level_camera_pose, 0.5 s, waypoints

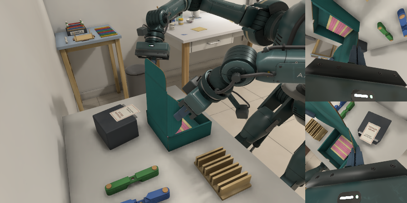R -36 328 644, -18 79 -58, -96 -3 27, 2. L 47 337 442, -49 79 36, -62 -3 -79, 1. Base. Camera 494, -4 55 83, 100 7 0
R491582411482579442404497527002 L512584360451579536438497421001 B500500500

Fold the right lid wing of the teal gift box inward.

R498583408450578462438499578008 L515585366438578506488498401000
